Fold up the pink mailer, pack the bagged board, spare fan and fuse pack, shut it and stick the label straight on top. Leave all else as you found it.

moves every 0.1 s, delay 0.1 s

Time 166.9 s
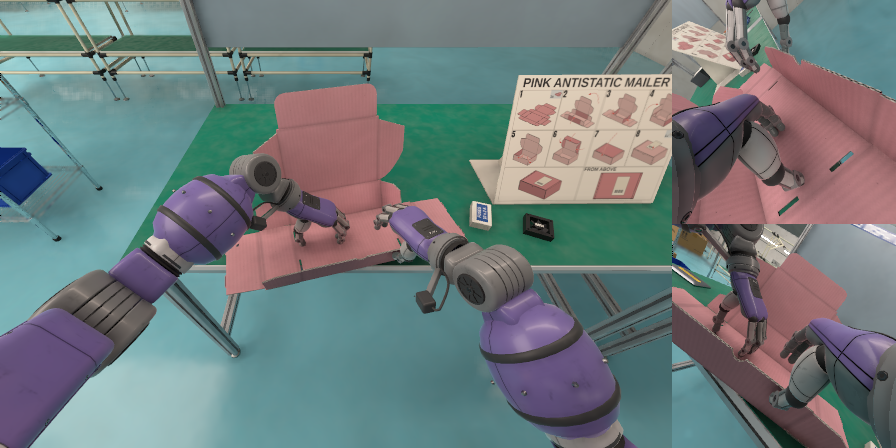C549 R525605334481589540461455580052t512515624i521582625m504582625r487582622e576597235 L490620348499600506400500492068t517494624i519409625m504412625r487410622e427576285 E500550

R490505464504500502500t502502500
R489510467503500502500
R493508480t502496500
Rt502495500
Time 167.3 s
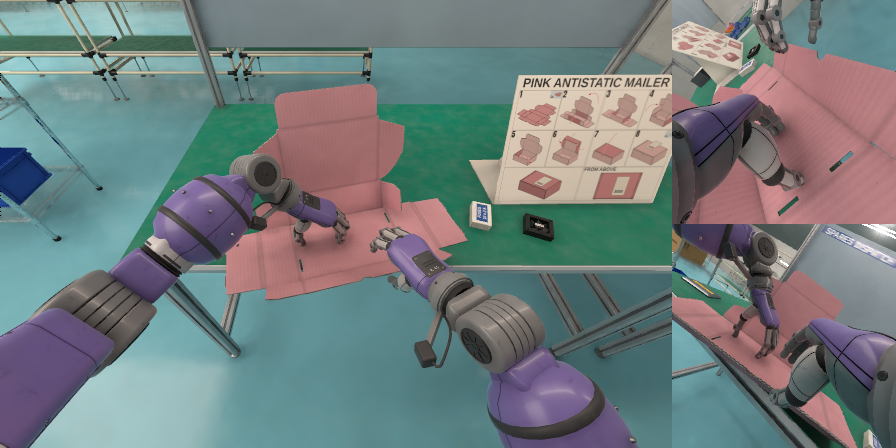C549 R521606320478587545462450578050t513517624i521582625m504582625r487582622e575597219 L490620348499600506400500492068t517494624i519409625m504412625r487410622e427576285 E500550

R499501501500499500500
hold
R500501501
R500501501
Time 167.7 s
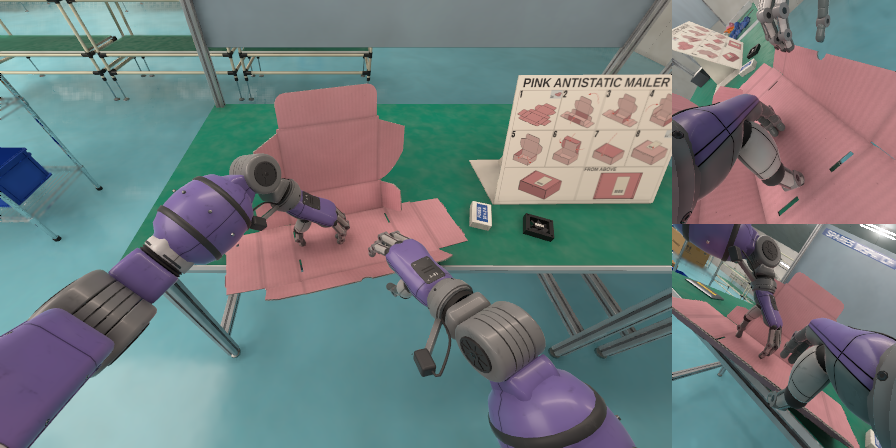C549 R521606320478586545462450578054t515513624i521582625m504582625r487582622e575596217 L490620348499600506400500492069t517494624i519409625m504412625r487410622e427576285 E500550

Re512496505
Re525490511
Re533486516
Re533484518
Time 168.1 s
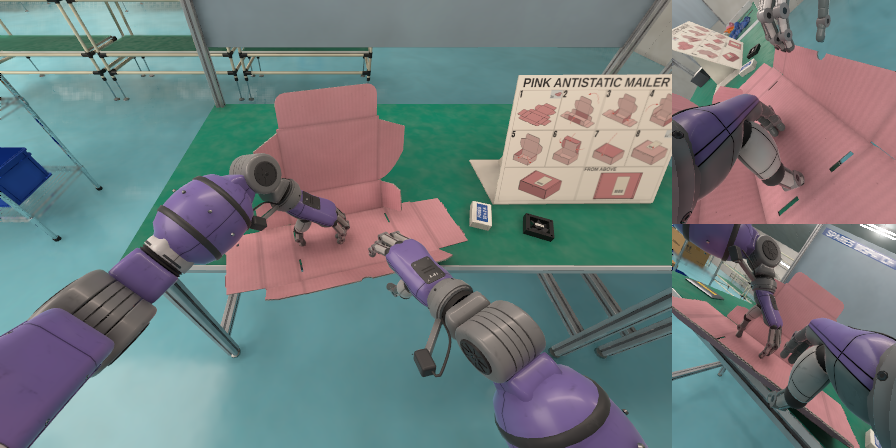C549 R521606320478586545462450578054t515513624i521582625m504582625r487582622e580595218 L490620348499600506400500492068t517494624i519409625m504412625r487410622e427576285 E500550

R499501501e531483519
R498501498500501500500e523486514
R491504485501505501500e496501487
R482507471503510502500e464516455
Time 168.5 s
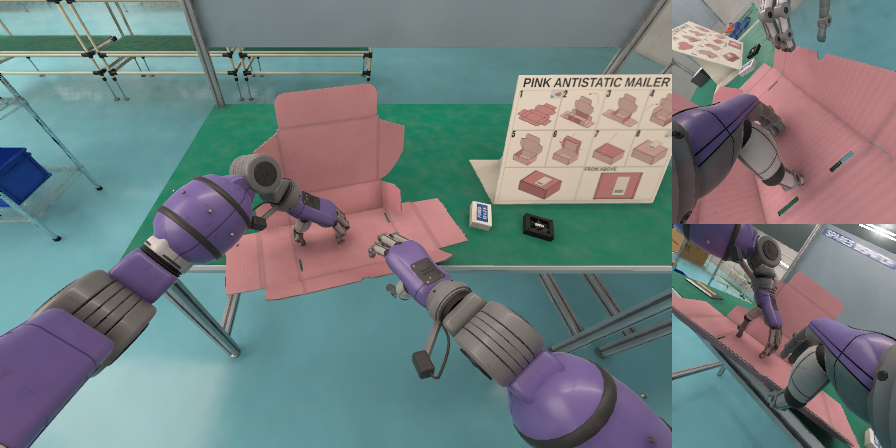C549 R521606319479586546463449578054t515513624i521582625m504582625r487582622e592588225 L490620348499600506400500492069t517494624i519409625m504412625r487410622e427576285 E500550

R474511462504514502500e438519433
R471515462504514501500e427510428
R472522474503510500500e436503445
R477526489e461501475
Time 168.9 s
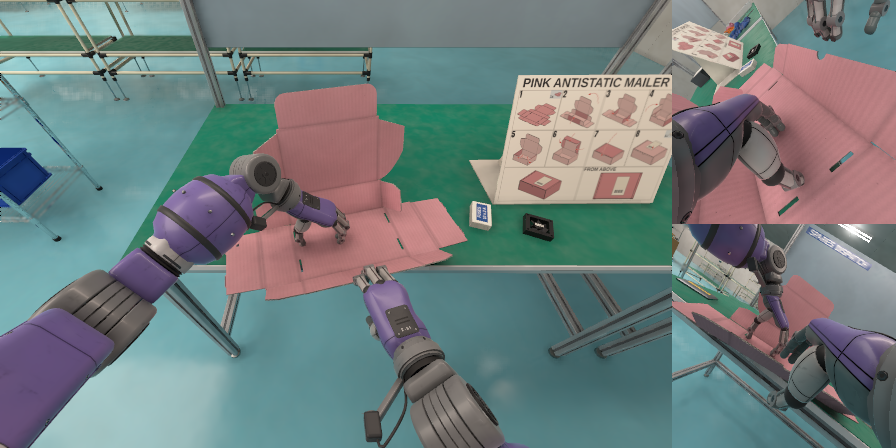C549 R510611304485583554479444580054t515512624i521582625m504582625r487582622e571594203 L490620348499600506400500492068t517494624i519409625m504412625r487410622e427576285 E500550

R483524499500501500500e484503497
R487519503e494504506
R490507512499500500500e499508518
R492496522498500499500e501511529
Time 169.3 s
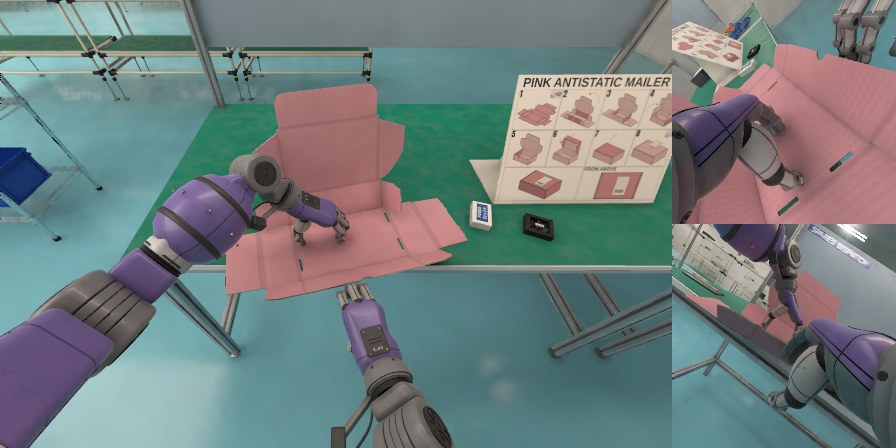C549 R504620303486583555480444580054t515512624i521582625m504582625r487582622e560595197 L490620348499600506400500492068t517494624i520409625m504412625r487410622e427576285 E500550

R494488526497500499500e501513536
R494484526496500499500e500512538
R494485526495500499500m499502500
R493487529494500499500
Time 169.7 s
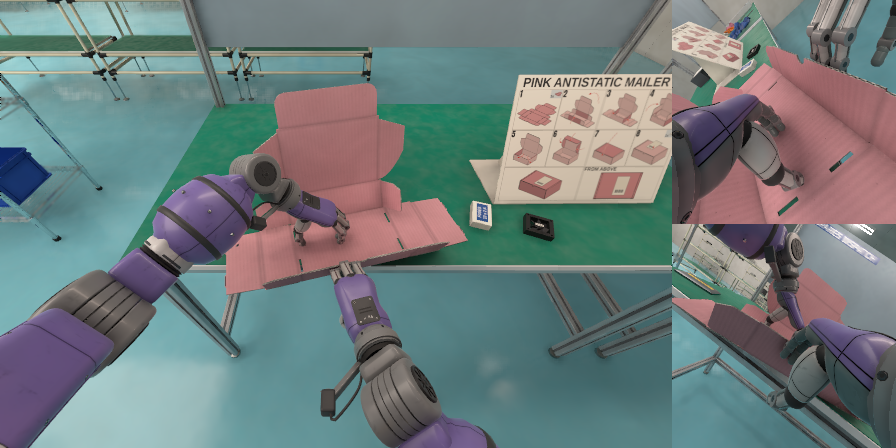C549 R501615313488585551480447583053t515512624i521582625m505579625r487582622e560599210 L490620348499600506400500492068t517494624i519409625m504412625r487410622e427576285 E500550

R492493530494500499500m499504501e496506546
R492497531494500498500m499506501e500503549
R492503530493500498500e499501545
R493508527493499499500m500506500e498499539
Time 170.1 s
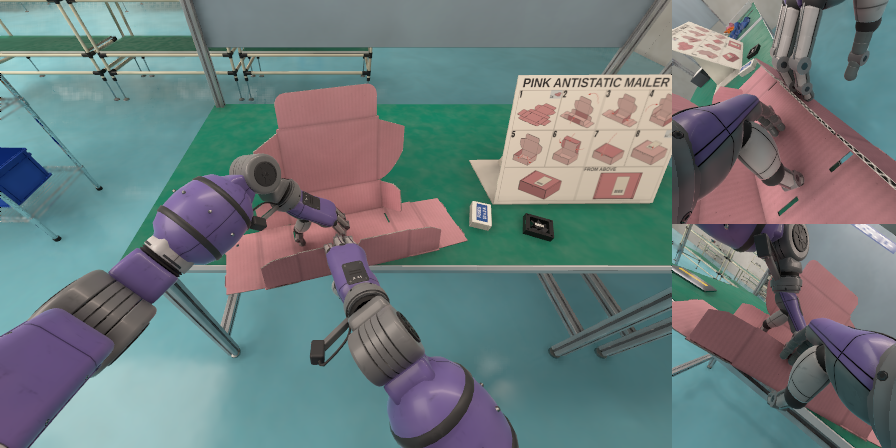C549 R498612324490589544479455587053t515512624i521580625m503580625r487582622e559602228 L490620348499600506400500492068t517494624i519409625m504412625r487410622e427576285 E500550

R495507519e499499525
R499504507e501499509
R503499490502500500500i500504500m501504501e505500488
R506495478505501501500i499505500e510500473
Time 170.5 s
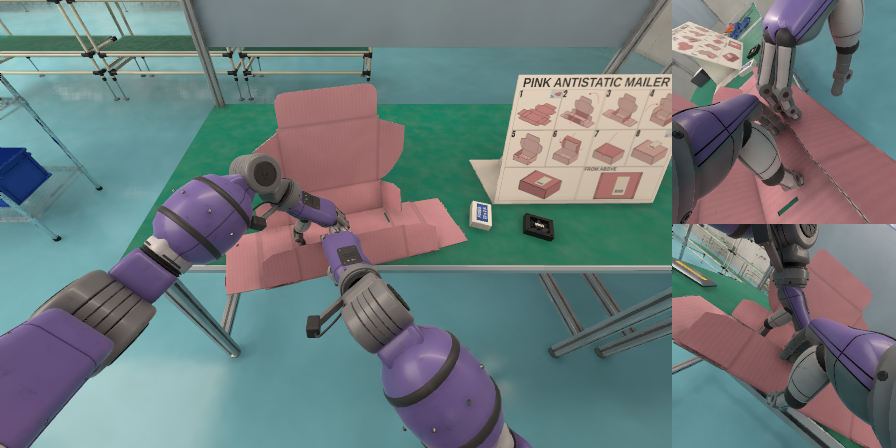C549 R497614329490591540478459588054t515512624i521580625m504583625r487582622e559602238 L490620348499600506400500492068t517494624i519409625m504412625r487410622e427576285 E500550

R508498470507500502500
R508503468507500502500i500500501m500500501
R508510468506500501500i500498500
R509511472504500501500m500498500
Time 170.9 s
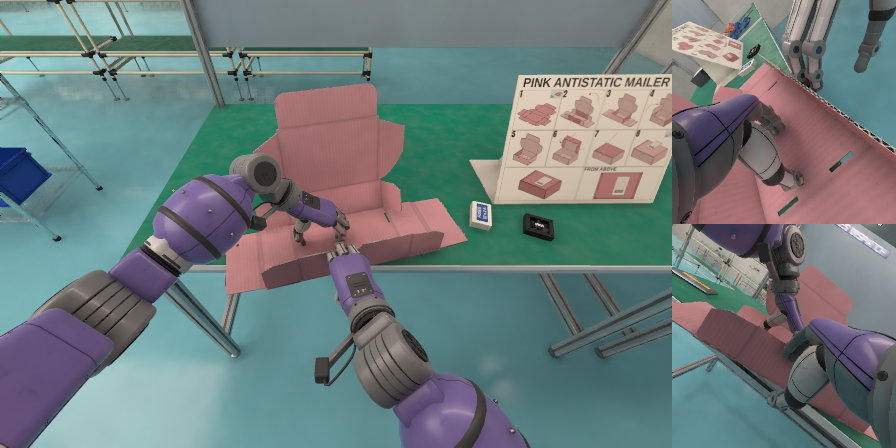C549 R500612317488587549479450584057t515512624i521583626m504585626r487582622e563601224 L490620348499600506400500492068t517494624i520409625m504412625r487410622e427576285 E500550

R516497484503500501500i500499500
R525482499501498500500m500498499
R536480517500491500500
R545486529499484499500m500499500e581465547
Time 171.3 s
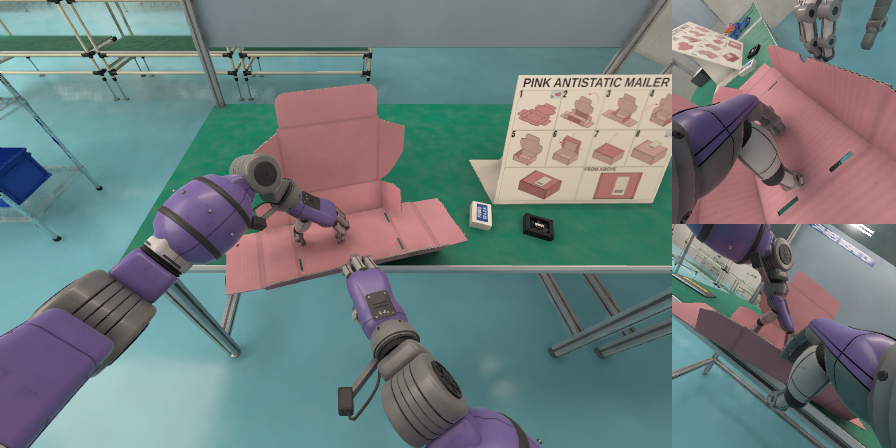C549 R508609312486585551478447582055t515512624i521582626m504583625r487582622e571598215 L490620348499600506400500492068t517494624i520409625m504412625r487410622e427576285 E500550

R550494537498478499500
R548499539498476499500m500499500
R542500535498480500500
R535499529498484500500
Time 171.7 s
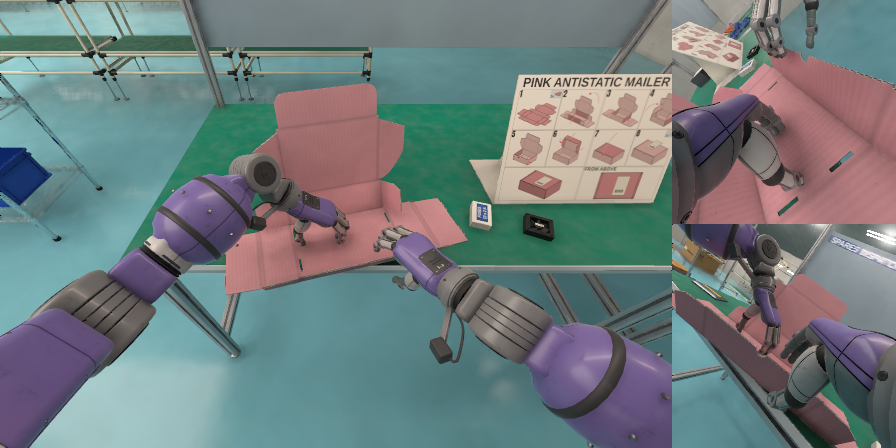C549 R527607326473586544453449572055t515512624i521582626m504582625r487582622e603578235 L490620348500600506400500492068t517494624i520409625m504412625r487410622e427576285 E500550

R521500517
R510500508500497500500
R500502501
hold
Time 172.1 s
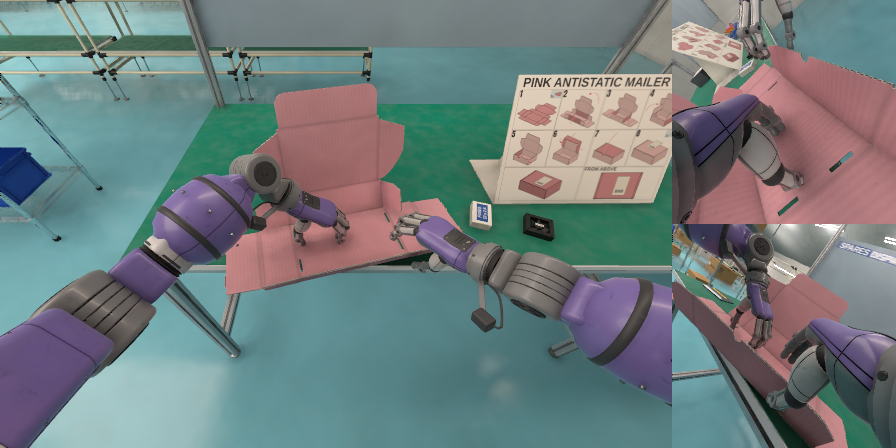C549 R534607331468586540446449567055t515512624i521582626m504582625r487582622e613562244 L490620348500600506400500492068t517494624i520409625m504412625r487410622e427576285 E500550

hold
Re497505497
Re494512492
Re492518489
Re490521487
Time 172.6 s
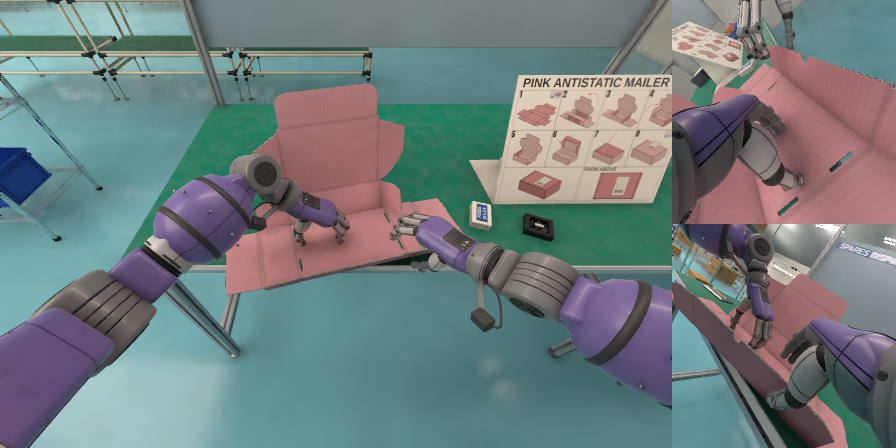C549 R534607331468586540446449567055t515512624i521582626m504582625r487582622e612564243 L490620348499600506400500492068t517494624i520409625m504412625r487410622e427576285 E500550

Re487523486
Re483525485
R500501502e479528484
Re473532483
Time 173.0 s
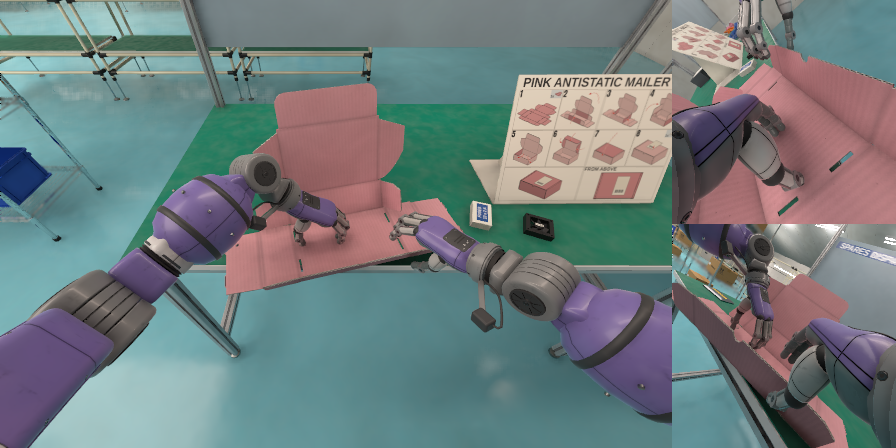C549 R534607331468586540446449567055t515512624i521582626m504582625r487582622e607573238 L490620348499600506400500492068t517494624i520409625m504412625r487410622e427576285 E500550

Re468533483
Re462534484
R500501501e456534486
Re466524491
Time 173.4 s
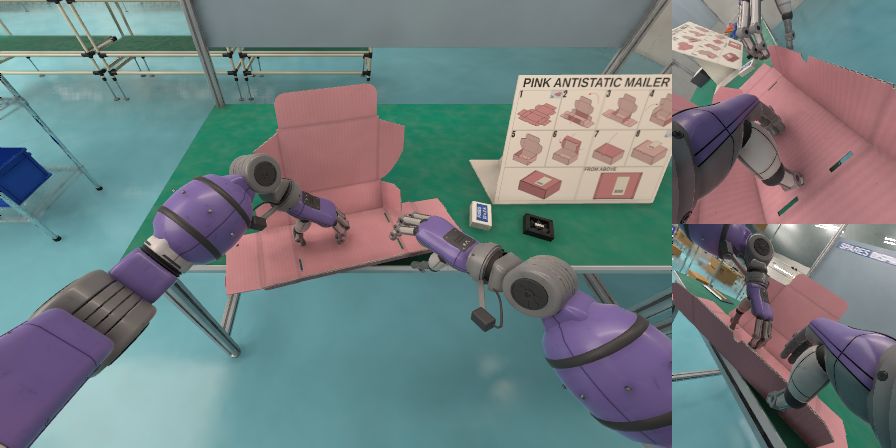C549 R534607331468586540446449567055t515512624i521582626m504582625r487582622e595586231 L490620348499600506400500492068t517494624i520409625m504412625r487410622e427576285 E500550

hold
hold
hold
R515509511498499499500
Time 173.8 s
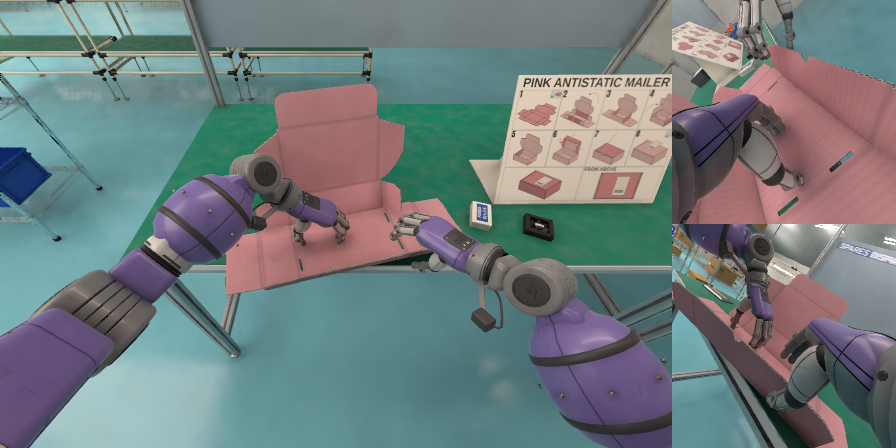C549 R534607331468586540446449567055t515512624i521582626m504582625r487582622e586592229 L490620348499600506400500492068t517494624i520409625m504412625r487410622e427576285 E500550

R530517520497497498500
R539521526497496497500e518487522
R536519526498496497500e510491523
R519509527498493498500
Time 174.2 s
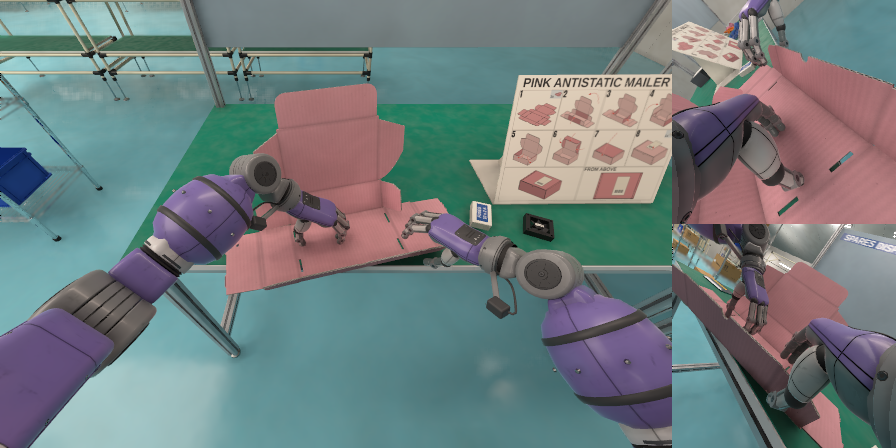C549 R543612337469588536442453566055t515512624i521582626m504582625r487582622e592588234 L490620348499600506400500492068t517494624i520409625m504412625r487410622e427576285 E500550

R501499528499489499500
R488494527500483500500
R482494525500479500500
R478495520500476500500
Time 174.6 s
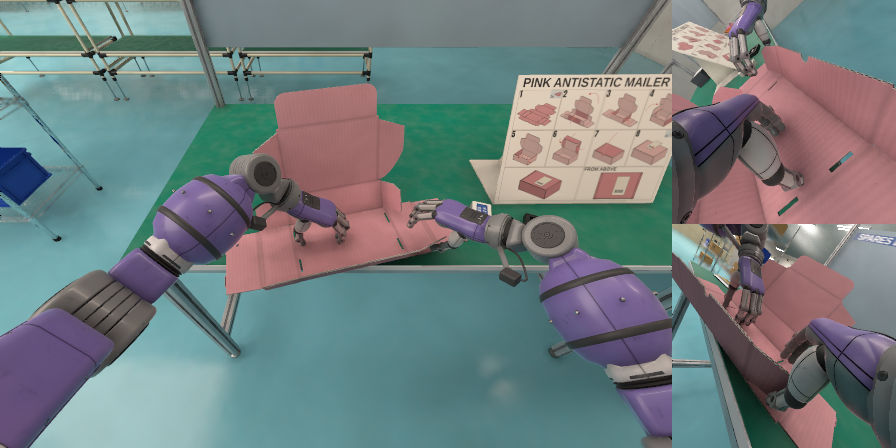C549 R546613347465589530432454557056t515511624i521582626m504582625r487582622e591586249 L490620348499600506400500492068t517494624i520409625m504412625r487410622e427576285 E500550

R473496516500475500500
R471497509500475500500
R470498504500476499500
R471499497500477499500
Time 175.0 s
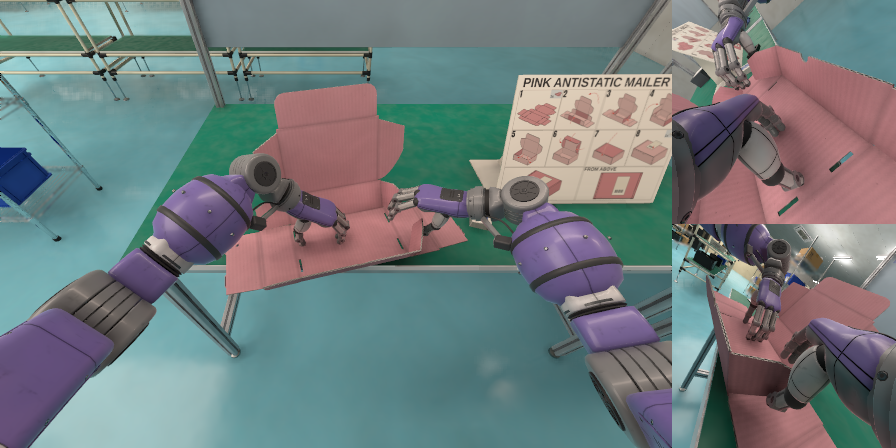C549 R536611353457589516417454530056t515511624i521582626m504582625r487582622e584581268 L490620348500600506400500492068t517494624i520409625m504412625r487410622e427576285 E500550

R472500492500478500500t499502501
R475502486499481500500
R477503482499484500500
R480504479499489499500
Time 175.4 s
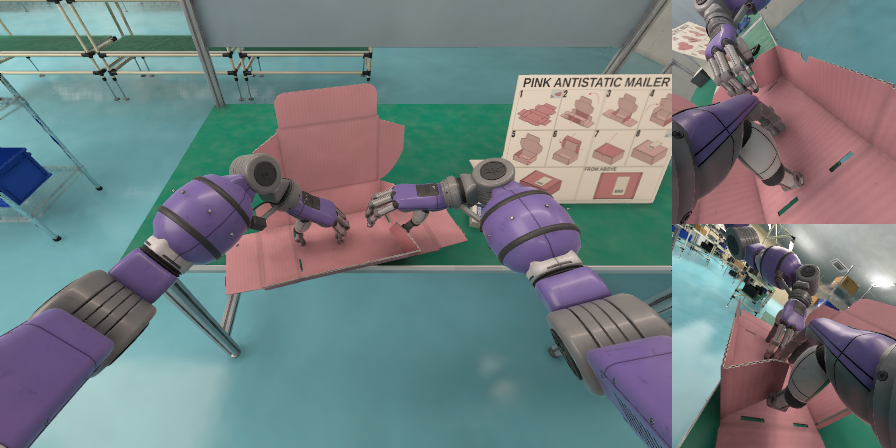C549 R525611349454589503411454503056t514511625i521582626m504582625r487582622e576578279 L490620348500600506400500492068t517494624i520409625m504412625r487410622e427576285 E500550

R484504478500494500500t500502500
R491504485
R498502497t501502499
R506499512499501500500t502502499
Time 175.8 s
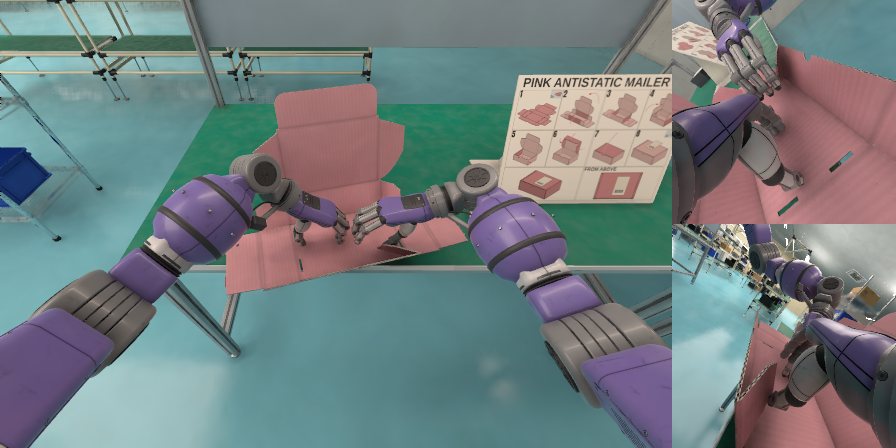C549 R518612340455589498411455494055t513512625i521582626m504582625r487582622e576581276 L490620348499600506400500492068t517494624i520409625m504412625r487410622e427576285 E500550

R513498521499503500500
R519497524500509500500
R522499523500515500500t501499500
R525500518500519500500t500498500
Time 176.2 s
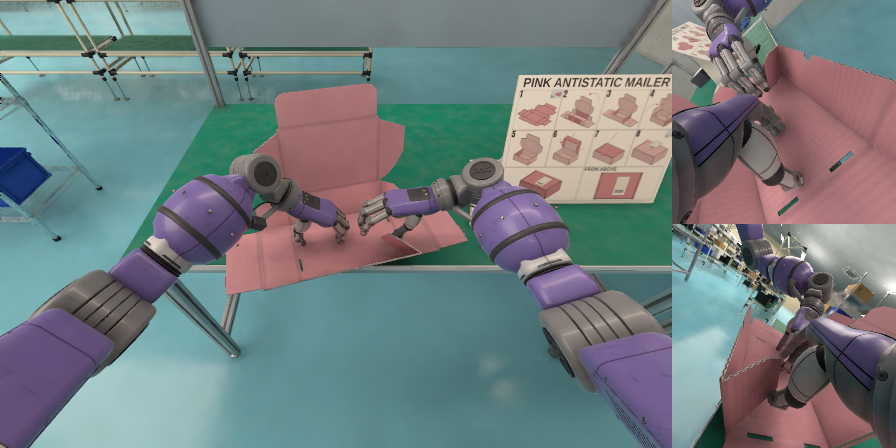C549 R523611347454589500411454499053t515514624i521582626m504582625r487582622e575578279 L490620348500600506400500492068t517494624i520409625m504412625r487410622e427576285 E500550

R527501514500522500500
R528502508500524500500
R527499504500523500500
R518485502500515500500
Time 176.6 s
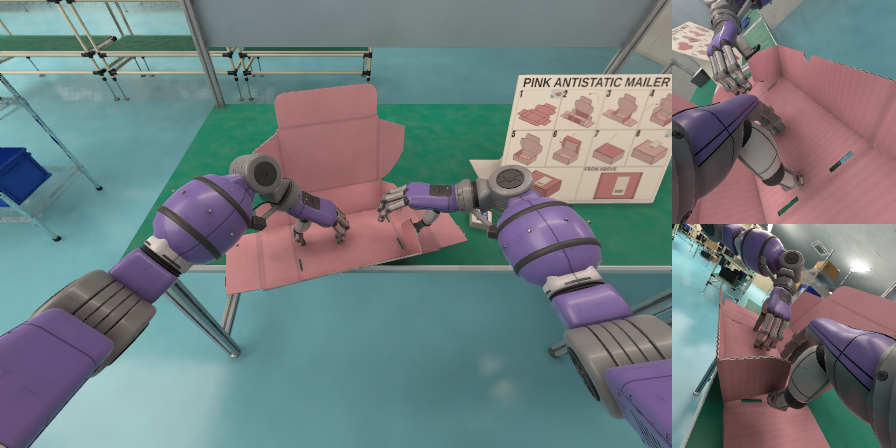C549 R534611353456589513415454525054t515512624i521582626m504582625r487582622e582581271 L490620348500600506400500492068t517494624i520409625m504412625r487410622e427576285 E500550

R508471502500507499500
R505468507497509496500e516487501
R508474513493516493500
R511486517490521491500
